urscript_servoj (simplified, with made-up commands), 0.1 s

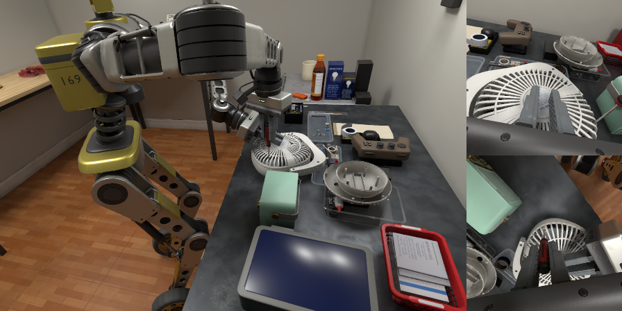R joints 109 53 -119 116 -86 73 -154, 394 -222 909, 1 0 -100, -55 84 0, 14. L joints 67 4 -111 94 -11 -58 -81, 450 -159 843, 74 -55 -38, -60 -80 0, 16. Torso joints 394. Base. Camera 179 -799 1271, 16 81 -57, 97 -25 -8
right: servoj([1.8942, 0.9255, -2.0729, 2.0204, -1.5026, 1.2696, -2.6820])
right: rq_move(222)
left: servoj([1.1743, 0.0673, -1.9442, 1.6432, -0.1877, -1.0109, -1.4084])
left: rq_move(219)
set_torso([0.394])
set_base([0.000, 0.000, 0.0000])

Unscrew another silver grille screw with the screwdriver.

right: servoj([1.8987, 0.9158, -2.0678, 2.0140, -1.4884, 1.2816, -2.6473])
right: rq_move(254)
left: servoj([1.1733, 0.0672, -1.9506, 1.6361, -0.1643, -1.0015, -1.4147])
set_base([0.000, 0.000, 0.0001])
